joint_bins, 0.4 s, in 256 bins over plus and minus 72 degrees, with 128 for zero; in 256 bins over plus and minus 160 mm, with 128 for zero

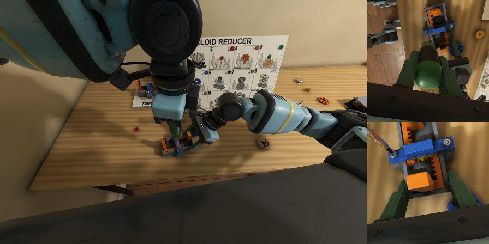R joints 88 46 -75 119 87 -60 147, 404 -63 22, -8 61 -79, 99 14 0, 56. L joints 137 11 -87 109 109 -91 -11, 367 -22 212, -1 1 -100, 94 -34 -1, 29. Torso joints 376. Base. Camera 196 -11 466, 56 -9 -82, -16 -99 0

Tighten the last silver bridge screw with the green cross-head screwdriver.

128 128 128 128 128 128 128 106 137 129 120 129 135 137 213 0 128 128 128 128
